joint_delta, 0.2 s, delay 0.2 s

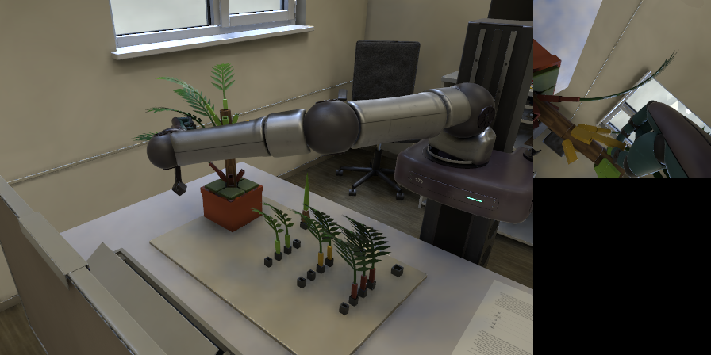R joints 18 87 -68 47 -12 76 7, 351 -531 290, -100 -5 -7, 6 -98 -17, 1, tips 15 36 124, 16 58 125, 6 45 63, -10 43 56, -22 42 50. Torso joints 727. Base. Camera 969 297 673, -64 -63 -45, -70 71 -1

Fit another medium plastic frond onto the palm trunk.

R502497500493499506496499t502511496i502490497m500500500r500500500l501499501 B500500500
